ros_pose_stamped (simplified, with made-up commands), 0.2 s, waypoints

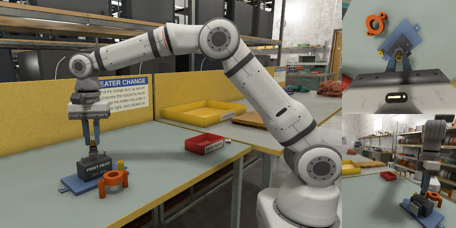R 683 -8 126, 0 0 -100, 97 23 0, 17. Base. Camera 353 624 358, 13 -97 -22, -99 -13 -1
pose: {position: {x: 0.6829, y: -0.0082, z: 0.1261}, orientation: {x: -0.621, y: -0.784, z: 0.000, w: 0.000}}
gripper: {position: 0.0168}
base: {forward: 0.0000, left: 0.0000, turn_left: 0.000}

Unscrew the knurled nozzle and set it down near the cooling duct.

pose: {position: {x: 0.6828, y: -0.0082, z: 0.1391}, orientation: {x: -0.621, y: -0.784, z: 0.000, w: 0.000}}
gripper: {position: 0.0000}
base: {forward: -0.0002, left: 0.0000, turn_left: 0.000}
